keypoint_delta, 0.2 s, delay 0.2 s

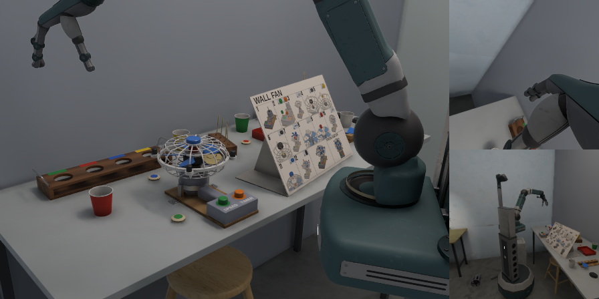R -316 175 887, 0 100 0, -96 0 28, 96, tips 15 -12 123, 21 106 124, 4 106 125. Base. Camera 580, 1 37 93, 100 -2 0

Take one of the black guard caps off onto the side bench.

R501500499499500499499500499 B502500493
